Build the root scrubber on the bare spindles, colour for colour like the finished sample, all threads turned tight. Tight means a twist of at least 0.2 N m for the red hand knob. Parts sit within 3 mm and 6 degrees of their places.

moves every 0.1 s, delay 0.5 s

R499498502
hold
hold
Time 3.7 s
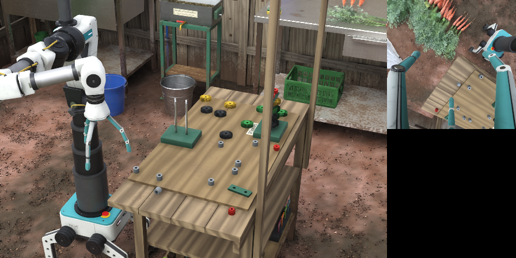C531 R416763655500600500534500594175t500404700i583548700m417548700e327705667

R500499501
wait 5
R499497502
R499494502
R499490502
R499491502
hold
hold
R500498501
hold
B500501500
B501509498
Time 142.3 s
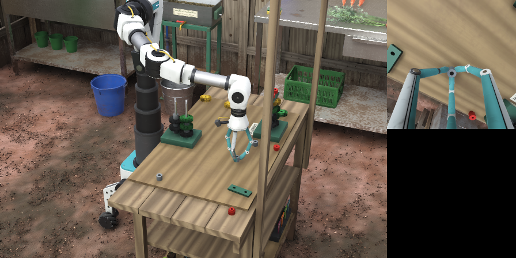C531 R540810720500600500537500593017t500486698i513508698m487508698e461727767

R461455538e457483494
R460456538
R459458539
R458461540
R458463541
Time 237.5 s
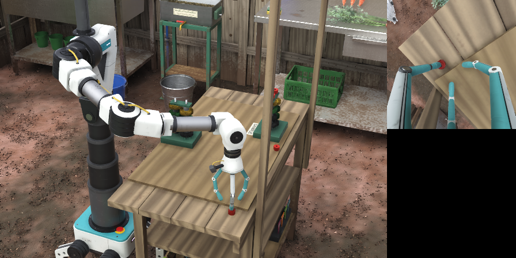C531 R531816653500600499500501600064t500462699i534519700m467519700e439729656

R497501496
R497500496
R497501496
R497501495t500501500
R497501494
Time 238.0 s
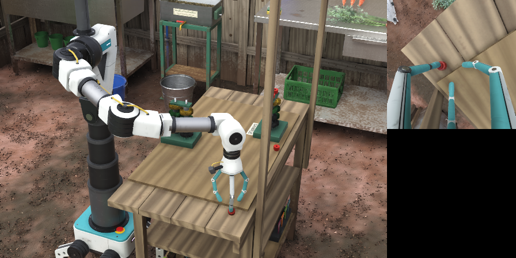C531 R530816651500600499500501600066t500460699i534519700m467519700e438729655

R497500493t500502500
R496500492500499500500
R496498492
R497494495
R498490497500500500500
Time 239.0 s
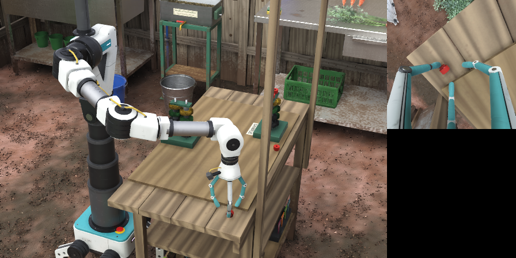C531 R528817645500600500499500600065t500461700i534519700m467519700e436730654

hold
hold
hold
R500487506
R500479511
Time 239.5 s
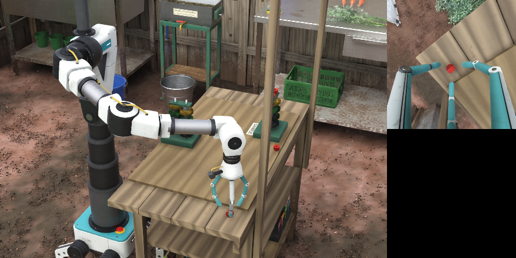C531 R529813641500600500499500600065t500461700i534519700m467519700e438728655

R500480521500501500500
R499492528e501496500
R500506529
R500516523500501500500
R499518514
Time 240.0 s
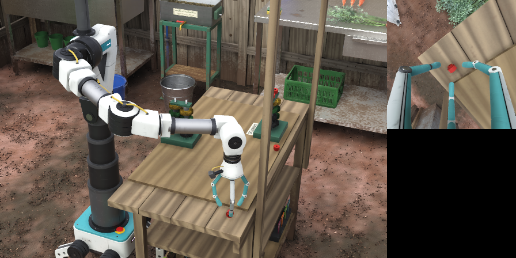C531 R529811640500600500499500600065t500461700i534519700m467519700e438727655

R499515506
R499509503
R499506502
hold
hold
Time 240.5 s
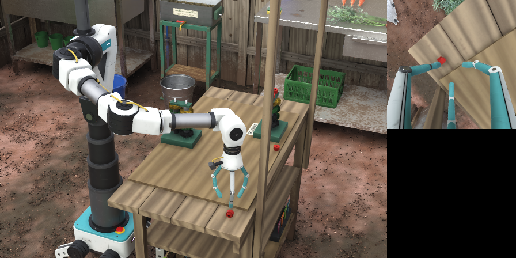C531 R530810650500600500500500600065t500461700i534519700m467519700e438726654

hold
R499502501
R498501499
R497500496t500499500
R496499493
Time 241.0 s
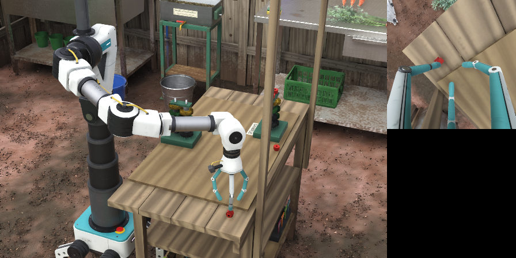C531 R530814651500600500501500600065t500461699i534519700m467519700e438729655

R495499491t500498501
R495499490
R495499491t500498501
R496497494
R498495499
R500495504
R501498506t500501500
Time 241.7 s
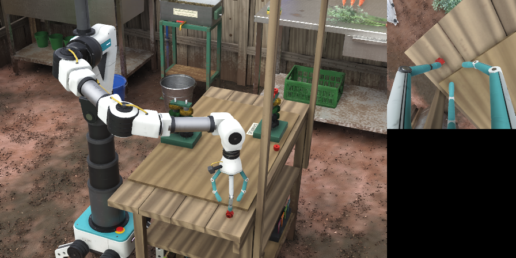C531 R529814649500600500501500600064t500462699i534519700m467519700e437728654

R501501506
R500502503
hold
Rt500500499
R499500500
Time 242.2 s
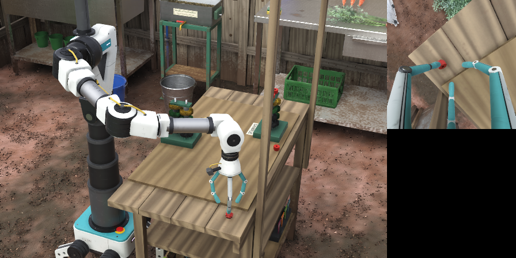C531 R528814647500600500501500600065t500460700i534519700m467519700e436728653

R498500499
R498499498
R497499496
R497500495t500500501
R497499495
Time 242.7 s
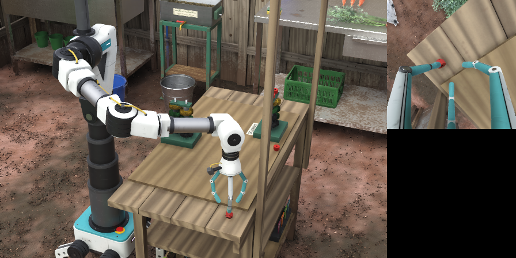C531 R528814647500600500501500600065t500461700i534519700m467519700e437728654

R497498495
R497496495
R497495494
R497494492
R498493486
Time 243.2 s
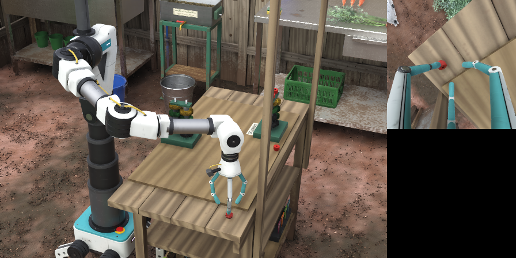C531 R528815646500600500501500600065t500461699i534519700m467519700e436729653

R500492481
R502493481
R502494486
R501496493
hold
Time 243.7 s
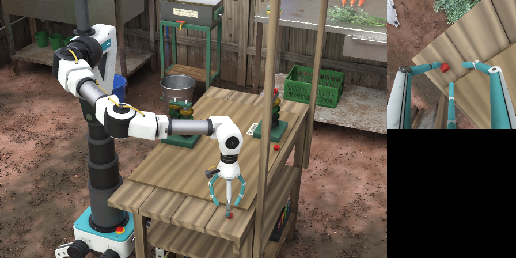C531 R527814643500600500501500600065t500461700i534519700m467519700e435728653

hold
hold
R499488506
R500479511e500489498
R501481523500501500500
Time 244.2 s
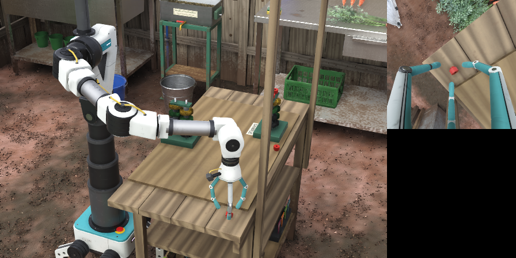C531 R527812636500600500501500600065t500461700i534519700m467519700e437727654

R502493532
R502509533500501500500
R502517525
R501518515
R500515507
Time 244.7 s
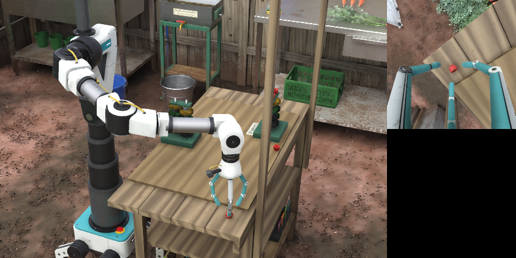C531 R528808637500600500501500600065t500461700i534519700m467519700e437726653

R499509503
R499506501
hold
hold
hold
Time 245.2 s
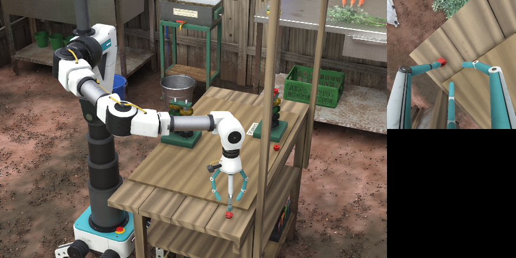C531 R529812647500600500502500600065t500461700i534519700m467519700e437727654

hold
hold
hold
hold
R498501501
R498501499
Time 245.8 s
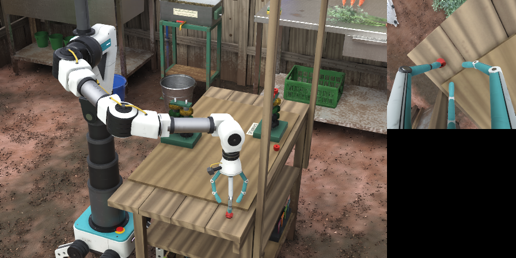C531 R529814647500600500502500600065t500461700i534519700m467519700e437729654

R497501497t500499500
R496501496
R496501495
R496499495
R497498495
R497496494t500501500
R497495494
R497493492
R498491487
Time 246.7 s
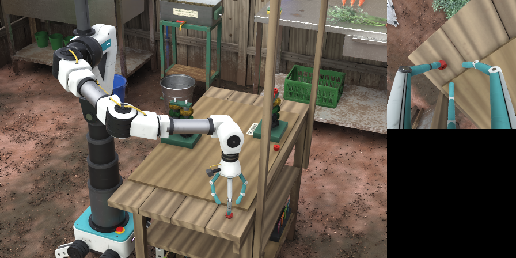C531 R528815646500600500502500600065t500461700i534519700m467519700e436729654

R500489481
R501490481
R501492486
R500495493
hold
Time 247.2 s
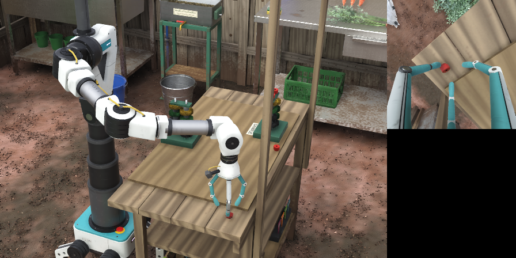C531 R527814643500600500502500600065t500461700i534519700m467519700e435728653

hold
hold
R500488506
R500480512e501490498
R502483524e501491499
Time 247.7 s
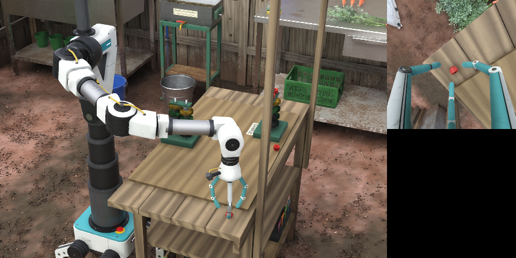C531 R527811635500600500502500600065t500461700i534519700m467519700e437727653

R502496533
R503511533
R502518526
R501519516
R499515508
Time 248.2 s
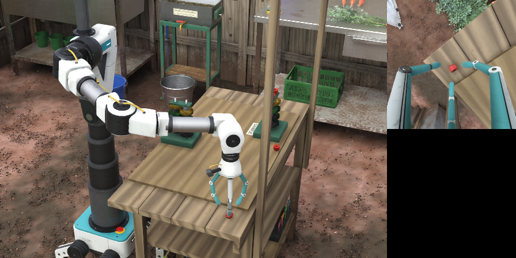C531 R528807637500600500502500600065t500461700i534519700m467519700e436725653

R499509503
R499505501
R499502501
hold
hold
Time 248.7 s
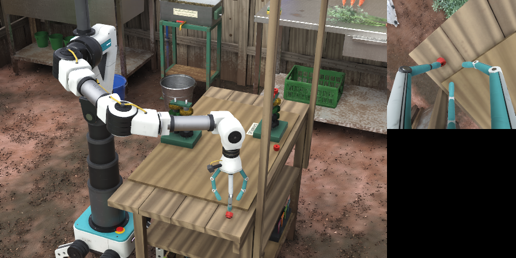C531 R529812648500600500502500600065t500461700i534519700m467519700e437727654

hold
R499502501t500499500
R498502500
R498502498
R497501497
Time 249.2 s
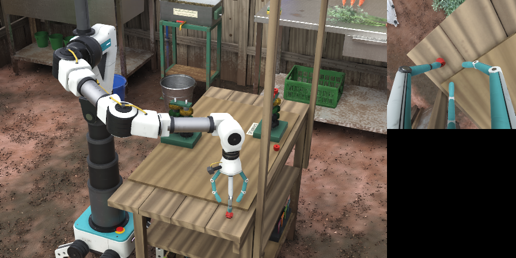C531 R529814648500600500502500600065t500461699i534519700m467519700e437728654

R497501497t500499501
R496502497
R497502497
R497502497
R497502498
R497502498
